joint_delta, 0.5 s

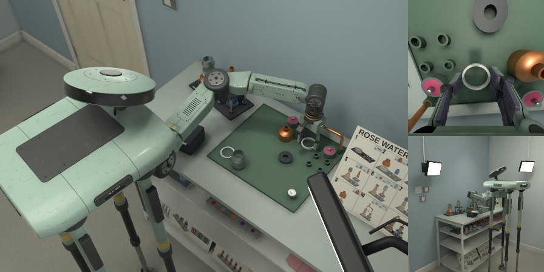R joints -14 104 97 75 -105 -87 -60, 786 -239 41, 0 0 -100, -1 100 0, 56. Torso joints 596. Base. Camera -257 -909 1442, 41 53 -75, 74 -67 -7

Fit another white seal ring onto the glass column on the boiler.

R373547416682465467430492 B500500500
